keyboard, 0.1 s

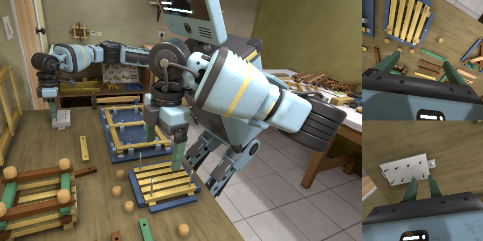R -482 447 833, 0 100 0, 41 0 -91, 29. L -12 296 424, 0 100 0, 56 0 -83, 110. Base. Camera 505, 5 45 89, 99 -11 0

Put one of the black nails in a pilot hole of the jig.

R> f5 s2 x13
